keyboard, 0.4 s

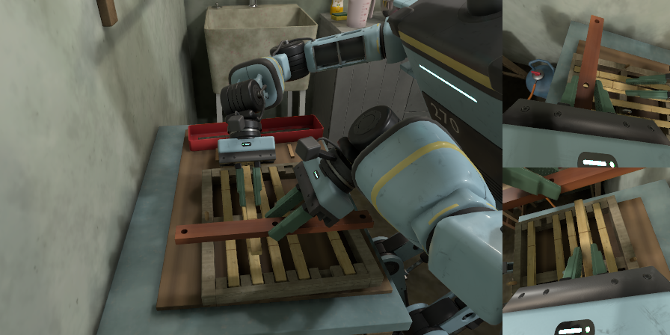R -8 439 521, 7 71 -70, -100 0 -10, 18. L 34 394 408, -70 71 -7, -10 0 99, 30. Base. Camera 539, -1 57 82, 100 1 0

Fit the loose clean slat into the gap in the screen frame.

R> d88 f2 s4 q1 x18 L> x30
